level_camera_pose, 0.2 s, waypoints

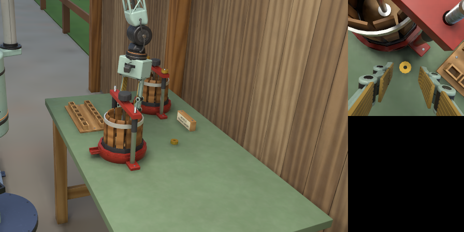R -132 715 1624, -7 99 -11, -88 -1 48, 54. Base. Camera 832, 4 40 91, 100 -9 0
R467679656493599489412499548054 B500500500

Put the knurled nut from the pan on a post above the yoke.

R467693656494599490412500547054 B501500500
